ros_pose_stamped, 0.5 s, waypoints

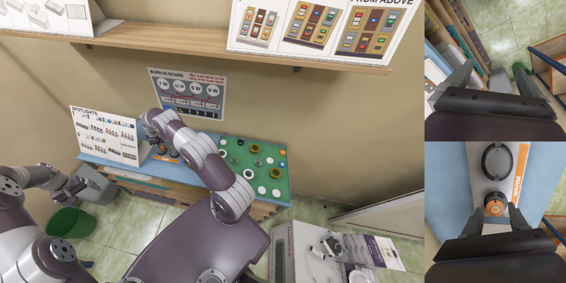R 600 -170 72, 0 0 -100, -74 68 0, 55. L 536 229 129, 0 0 -100, 0 100 0, 94. Base. Head -42 53. Camera 0 -50 813, 45 -41 -80, -67 -74 0
right_pose: {position: {x: 0.5995, y: -0.1701, z: 0.0720}, orientation: {x: 0.402, y: -0.916, z: 0.000, w: 0.003}}
right_gripper: {position: 0.0549}
left_pose: {position: {x: 0.5362, y: 0.2294, z: 0.1294}, orientation: {x: 0.000, y: -1.000, z: 0.000, w: 0.001}}
left_gripper: {position: 0.0940}
base: {forward: 0.0000, left: 0.0000, turn_left: 0.000}
head: {pan: -0.738, tilt: 0.921}

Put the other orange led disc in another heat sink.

right_pose: {position: {x: 0.4781, y: -0.3000, z: 0.0817}, orientation: {x: 0.379, y: -0.925, z: -0.001, w: 0.003}}
left_pose: {position: {x: 0.5362, y: 0.2293, z: 0.1295}, orientation: {x: 0.000, y: -1.000, z: 0.000, w: 0.000}}
base: {forward: 0.0001, left: 0.0000, turn_left: 0.000}
head: {pan: -0.735, tilt: 0.920}
